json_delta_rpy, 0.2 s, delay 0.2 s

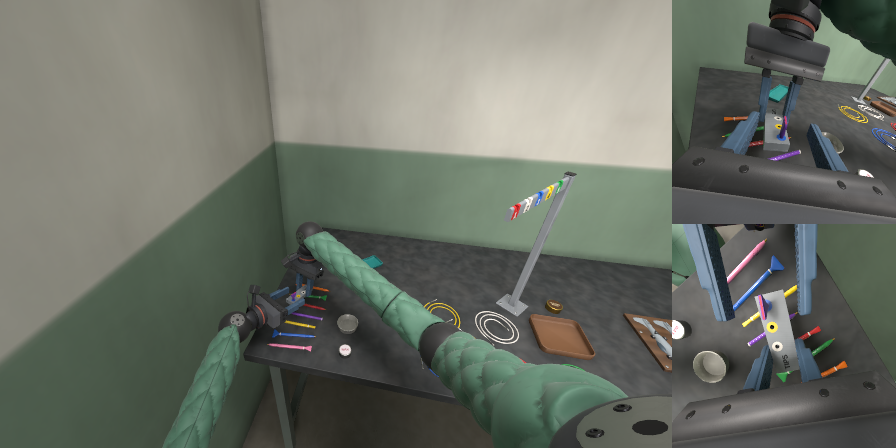R 865 -301 95, -11 20 -97, 88 47 0, 31. L 832 -251 118, 32 -93 -17, -94 -33 3, 68. Camera 145 -46 848, 75 -39 -54, -46 -89 0

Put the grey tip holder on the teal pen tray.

{"right": {"grip": 0.00}, "left": {"position": {"x": 0.6, "y": 0.2, "z": -0.8}, "rotation": {"roll": 2.7, "pitch": -8.1, "yaw": -1.4}}}
